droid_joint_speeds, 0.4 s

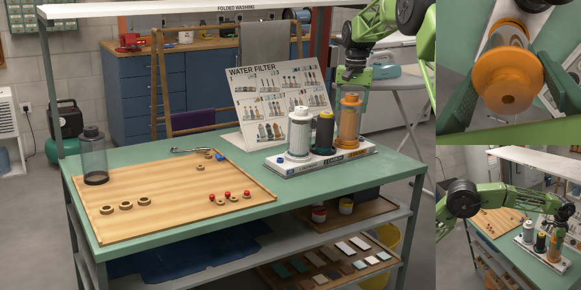R joints 20 47 64 0 69 -160, 985 -342 157, 1 -1 -100, 64 77 0, 73. Torso joints 546. Base. Camera -148 559 592, 87 -33 -38, -36 -93 0

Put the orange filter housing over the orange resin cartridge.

[0.00, 0.01, 0.00, 0.00, -0.01, 0.00, 0.41, -0.001, 0.000, 0.000, 0.000]
